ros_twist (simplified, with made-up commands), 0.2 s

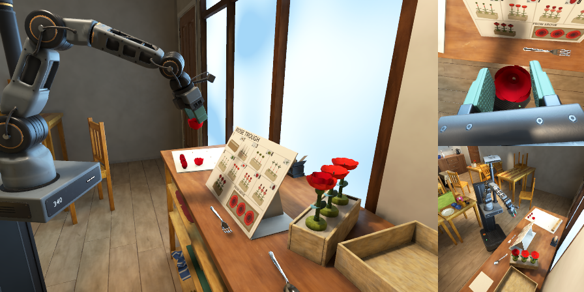R 576 167 348, 34 30 -89, 66 -75 0, 49. Base. Camera 741 -688 500, -10 95 -28, 99 10 0

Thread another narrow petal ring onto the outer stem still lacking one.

twist: {linear: {x: 0.000, y: 0.000, z: 0.000}, angular: {x: 0.00, y: 0.00, z: 0.00}}
gripper: {position: 0.039}
cmd_vel: {linear: {x: 0.000, y: 0.000}, angular: {z: -0.58}}
